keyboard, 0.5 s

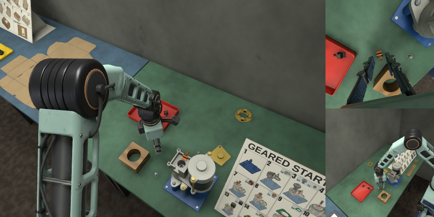R -101 817 449, 0 100 -1, 23 -1 -97, 34. Base. Camera 1719, -8 79 61, 100 10 0

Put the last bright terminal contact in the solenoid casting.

> d2 f26 w1
